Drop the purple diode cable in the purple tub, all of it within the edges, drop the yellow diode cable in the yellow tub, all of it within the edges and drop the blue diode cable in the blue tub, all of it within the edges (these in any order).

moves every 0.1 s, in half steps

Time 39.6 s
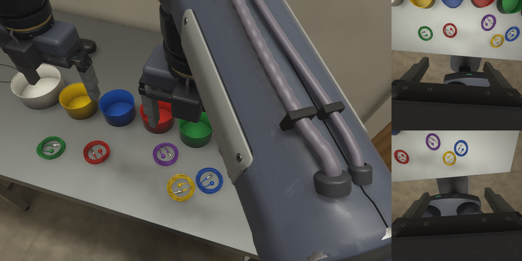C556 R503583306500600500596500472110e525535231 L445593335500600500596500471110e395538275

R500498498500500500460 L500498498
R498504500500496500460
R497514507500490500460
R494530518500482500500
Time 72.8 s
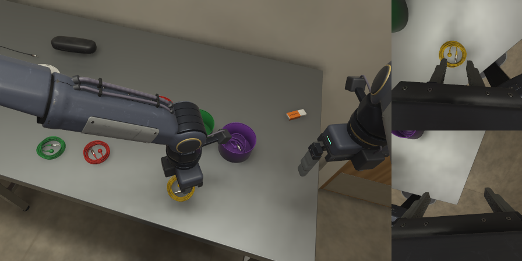C556 R572621310500600500599500510109e540541241 L500655315500600500531500405039e435552301

L515540476500506500500
L504526489500506500500
L497512497
hold
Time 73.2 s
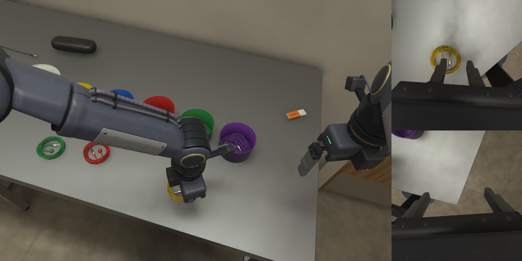C556 R572621310500600500599500510109e540541241 L501661313500600500528500404039e439555302

L498500500
hold
L496500499
L489502496
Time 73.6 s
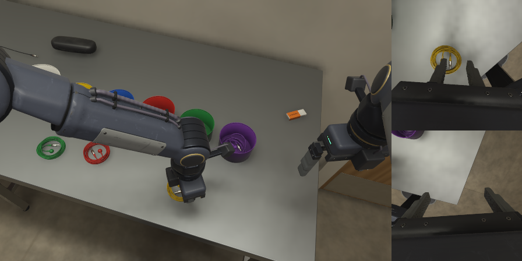C556 R572621310500600500599500510109e540541241 L501661313500600500528500404039e439555302

L482506494500498500500
L478512494
L478518494500498500500
L487520495498498498500
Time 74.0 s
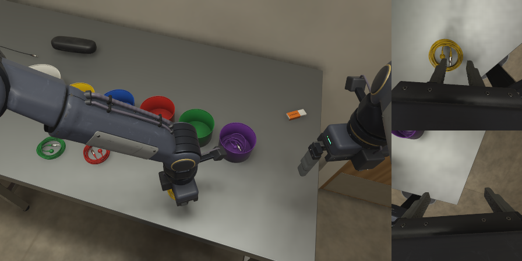C556 R572621310500600500599500510109e540541241 L497664312500600500529500404039e438554302

L493518495496498499500
L498514498
L500512498
L499508496
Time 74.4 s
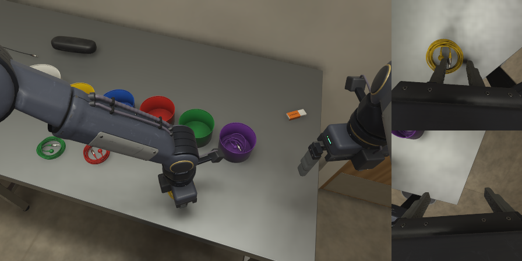C556 R572621310500600500599500510109e540541241 L497667312500600498530498405039e439556304

L500506492
L502508491
L505510493498500498477
L503504495
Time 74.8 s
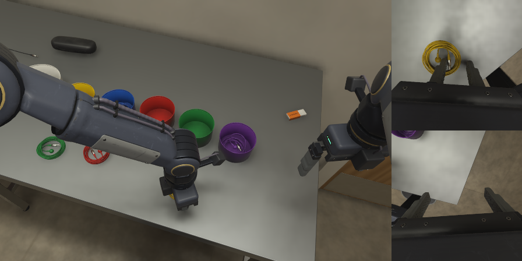C556 R572621310500600500599500510109e540541241 L497669311500600498530498405039e440556304

hold
L500502498
hold
hold
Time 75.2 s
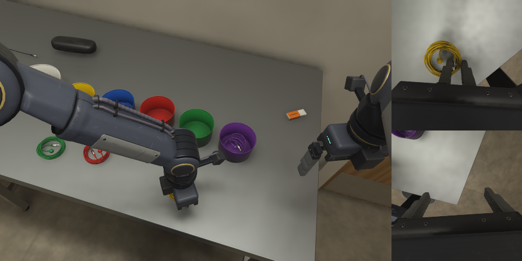C556 R572621310500600500599500510109e540541241 L497669311500600498530498405017e440557304

R498498498 L499502494500502500493
hold
hold
L499500496498500500495
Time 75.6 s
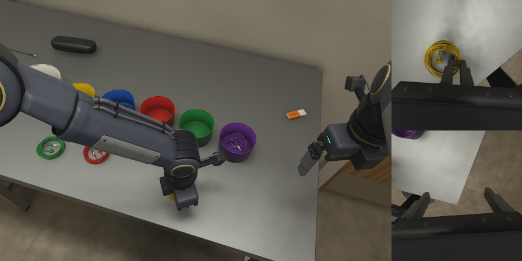C556 R572621310500600500599500510109e540541241 L498669311500600498530498405010e440556304

hold
L498504498500500498496
hold
hold
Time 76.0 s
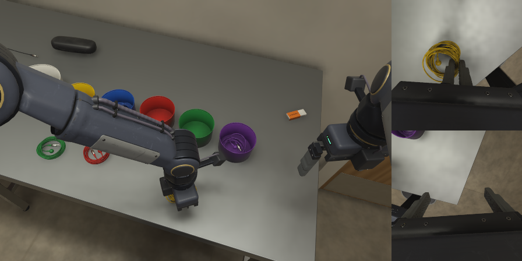C556 R572621310500600500599500510109e540541241 L498668311501600498530498405008e440556304

hold
hold
hold
hold
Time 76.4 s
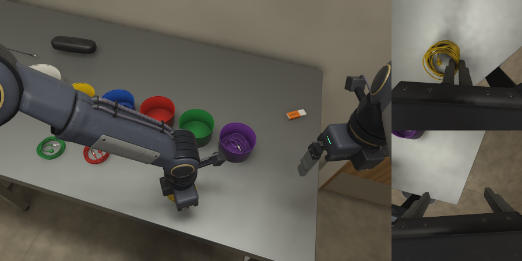C556 R572621310500600500599500510109e540541241 L498668311501600498530497404008e440557304

hold
hold
hold
hold
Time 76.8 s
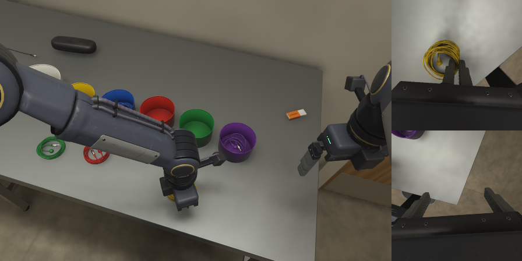C556 R572621310500600500599500510109e540541241 L498669311501600498530497404008e440557304

hold
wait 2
L498502500
L496492501
L496478501
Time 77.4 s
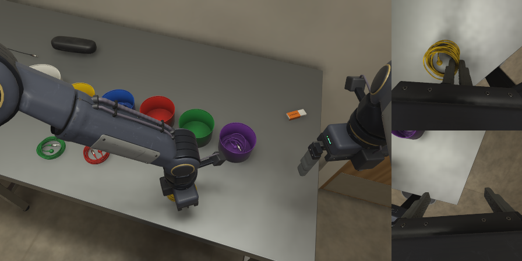C556 R572621310500600500599500510109e540541241 L498668311501600498530497405008e440556304

L496454501
L496430501
L486414509
L474406520
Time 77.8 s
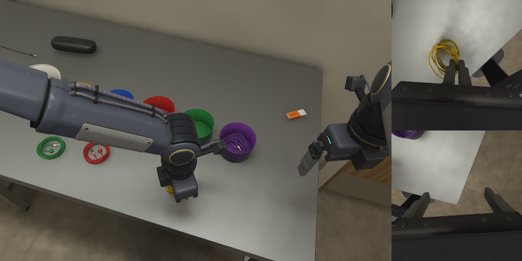C556 R572621310500600500599500510109e540541241 L497654312501600498530498405006e433551300

L458416534500500502500
L444428545
L434446553
L427462559
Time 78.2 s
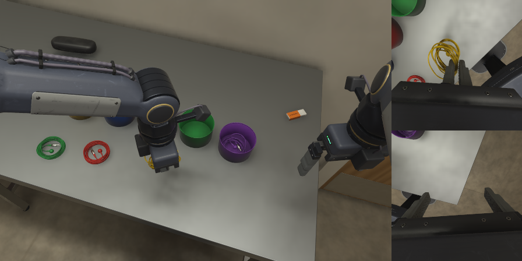C556 R572621310500600500599500510109e540541241 L486639321501600498529498404007e419546297

L422476566
L420486567
L420494565
L418498567502500502500
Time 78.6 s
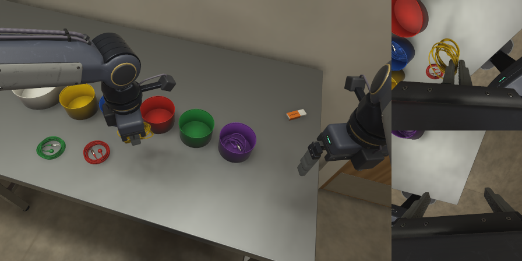C556 R572621310500600500599500510109e540541241 L469635336501600498530498404007e408545296

L418500567
L418500567
L418500567502502500500
L420498567
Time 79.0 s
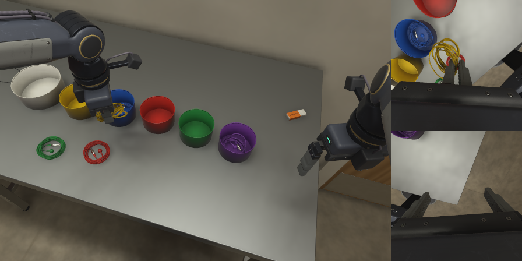C556 R572621310500600500599500510109e540541241 L451635351500600499529499404007e402547298

L422498564
L420500565
L422500566
L422500564
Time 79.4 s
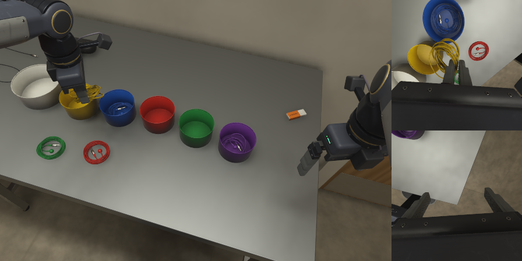C556 R572621310500600500599500510109e540541241 L436635364501600499528499404007e397550301

L430504556
L441506548502500502500
L462510531
L479510517
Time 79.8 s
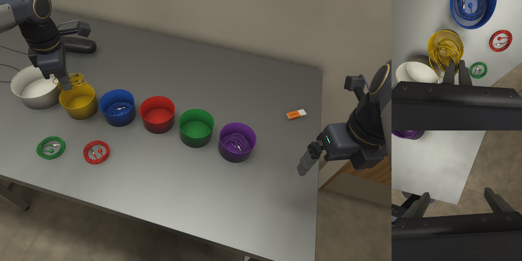C556 R572621310500600500599500510109e540541241 L421637376500600499528499404007e395555306

L491506506
L498500500
hold
hold
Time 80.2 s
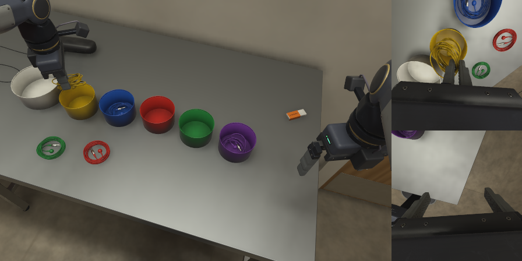C556 R572621310500600500599500510109e540541241 L420638377500600500528500404007e394555307

hold
hold
L500508500
L500520502
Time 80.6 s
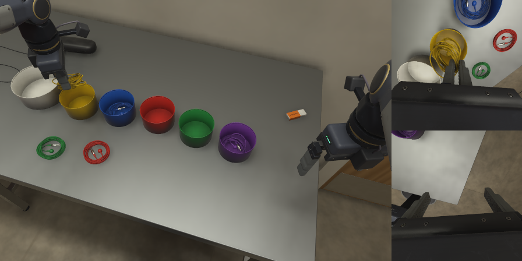C556 R572621310500600500599500510109e540541241 L420639377500600500528500404007e394555307

L500534500
L500544498
L500548498
L498548500
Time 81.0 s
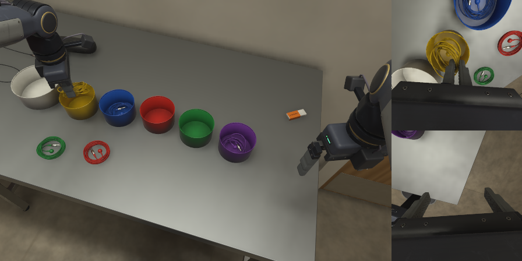C556 R572621310500600500599500510109e540541241 L420648378500600500528500404007e395558310

L498548500
L498548500
L500548500e496524521
L500544500500500500515
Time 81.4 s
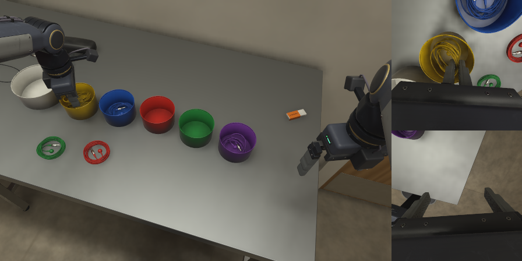C556 R572621310500600500599500510109e540541241 L420659378500600500528500404007e395562314

L500536500
L498526500
L498514498
hold
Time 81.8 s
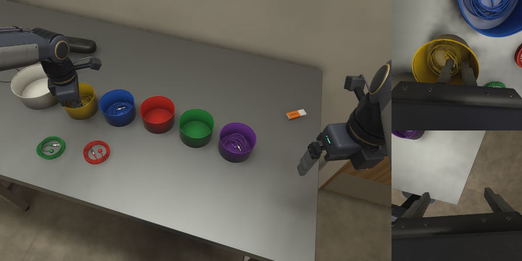C556 R572621310500600500599500510109e540541241 L420665379500600499528499404022e395565317

L500498498
hold
hold
hold
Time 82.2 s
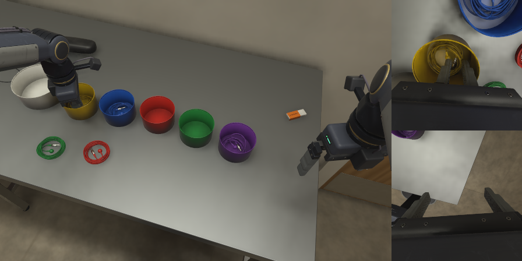C556 R572621310500600500599500510109e540541241 L419665379500600499528500404022e395565317

hold
L500488498
L500474498
L500450498
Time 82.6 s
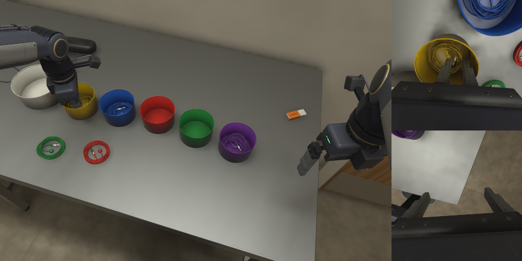C556 R572621310500600500599500510109e540541241 L419662379500600500528500404022e394564316

L502432498500498500540
L500416492500492500540
L499410484500486500540
L498412470500478500540
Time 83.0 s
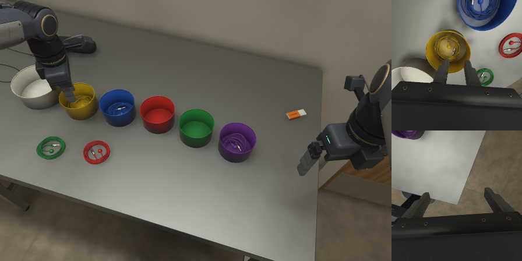C556 R572621310500600500599500510109e540541241 L420645377500600500534500406037e394557309

L496418456500470500540
L496424446500468500540
L495430438500468500540
L494440436498468500529
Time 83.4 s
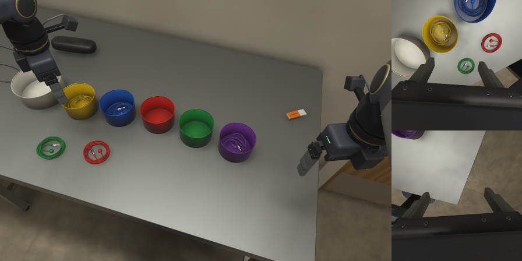C556 R572621310500600500599500510109e540541241 L419629366500600500554500416095e392548296

L495450442498468500500
L499468457500474500500
L498482472500482500500
L497492486
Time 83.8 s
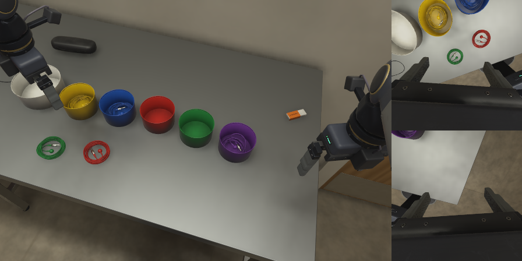C556 R572621310500600500599500510109e540541241 L418621357500600500570500428110e391543286

L499496494498498498500
hold
L500500498500500500500
hold
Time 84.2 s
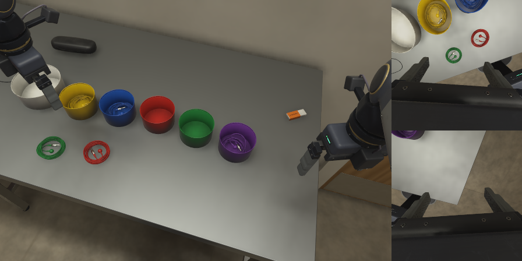C556 R572621310500600500599500510109e540541241 L418621356500600499571499429110e391543286

hold
hold
hold
hold
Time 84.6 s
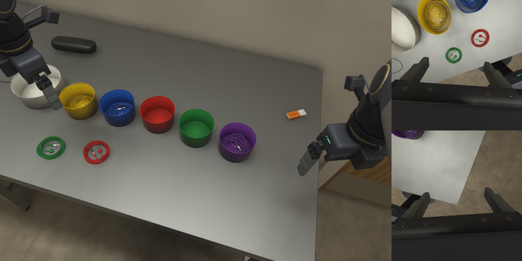C556 R572621310500600500599500510109e540541241 L418621356500600499571500429110e391543285

hold
hold
hold
hold
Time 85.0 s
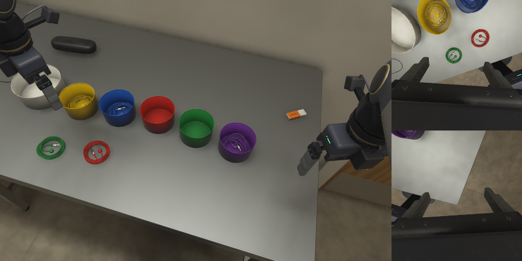C556 R572621310500600500599500510109e540541241 L418621356500600499571500429110e391543285

hold
hold
hold
hold
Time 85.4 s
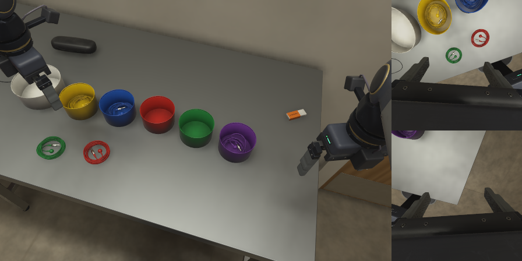C556 R572621310500600500599500510109e540541241 L418621356500600499571500429110e391543286

done
